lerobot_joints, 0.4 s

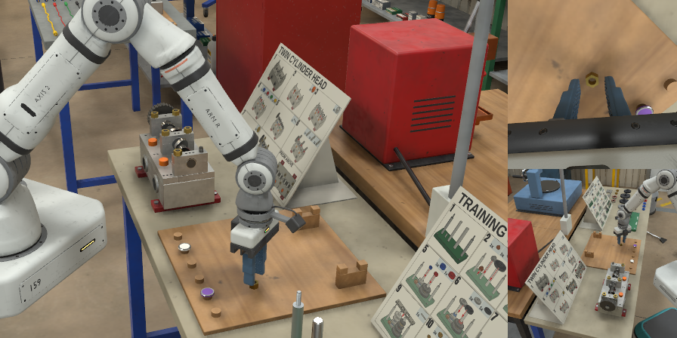R joints -22 34 112 0 34 22, 519 183 32, 0 0 -100, -2 -100 0, 31. Torso joints 491. Base. Camera 1042 -884 871, -40 80 -46, 89 46 2
{"j1.pos": -21.6, "j2.pos": 34.1, "j3.pos": 112.0, "j4.pos": 0.4, "j5.pos": 33.7, "j6.pos": 22.4, "grip.pos": 28, "t1.pos": 491.3, "forward.pos": 0.0, "left.pos": 0.0, "turn_left.pos": 0.0}

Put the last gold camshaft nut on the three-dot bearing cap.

{"j1.pos": -21.8, "j2.pos": 36.2, "j3.pos": 112.2, "j4.pos": 0.4, "j5.pos": 31.5, "j6.pos": 22.9, "grip.pos": 28, "t1.pos": 491.3, "forward.pos": -0.1, "left.pos": 0.0, "turn_left.pos": 0.0}
